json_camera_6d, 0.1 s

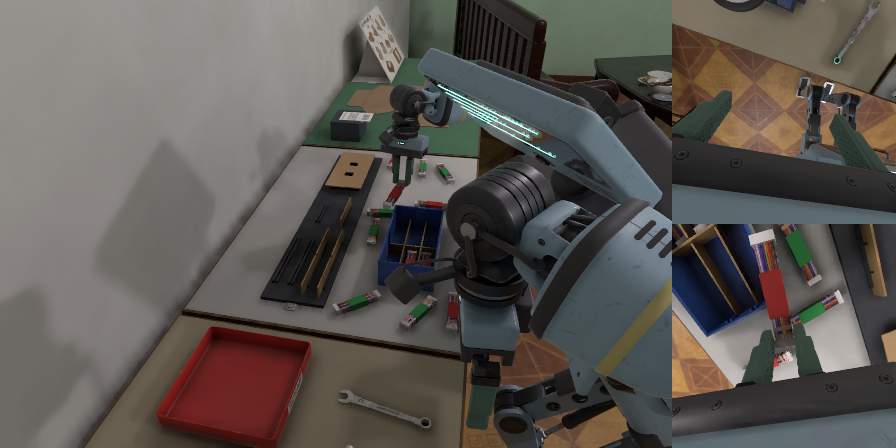R 172 -117 1333, -1 88 47, -88 -23 41, 22. L 152 161 559, 4 83 55, 15 -55 82, 110. Base. Camera 781, -4 -83 -55
{"right": {"position": [0.172, -0.117, 1.333], "rotation": [-0.466, 0.409, -0.784, -0.885, -0.225, 0.409], "gripper": 0.022}, "left": {"position": [0.152, 0.161, 0.559], "rotation": [-0.987, -0.051, 0.151, 0.154, -0.553, 0.819], "gripper": 0.110}, "base": [0.000, 0.000, 0.000]}

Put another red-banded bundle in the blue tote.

{"right": {"position": [0.162, -0.093, 1.283], "rotation": [-0.421, 0.453, -0.786, -0.907, -0.198, 0.372], "gripper": 0.020}, "left": {"position": [0.152, 0.161, 0.559], "rotation": [-0.987, -0.052, 0.151, 0.154, -0.554, 0.818], "gripper": 0.110}, "base": [0.000, 0.000, 0.000]}
